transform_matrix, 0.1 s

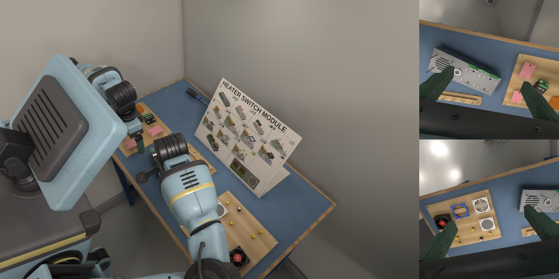R 407 -145 238, 0 0 -100, 0 100 0, 110. L 409 140 206, 0 0 -100, 0 100 0, 110. Base. Camera 216 -516 973, 41 49 -76, 79 -61 4
right matrix: -1.000 0.000 0.000 0.407 0.000 1.000 -0.001 -0.145 0.000 -0.001 -1.000 0.238; gripper: 0.110
left matrix: -1.000 -0.001 0.001 0.409 -0.001 1.000 -0.001 0.140 -0.001 -0.001 -1.000 0.206; gripper: 0.110
base: 0.000 0.000 0.000

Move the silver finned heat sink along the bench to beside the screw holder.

right matrix: -1.000 0.000 0.000 0.407 0.000 1.000 0.000 -0.146 0.000 0.000 -1.000 0.238
left matrix: -1.000 -0.001 0.000 0.409 -0.001 1.000 0.000 0.139 0.000 0.000 -1.000 0.206
base: 0.010 -0.029 0.009
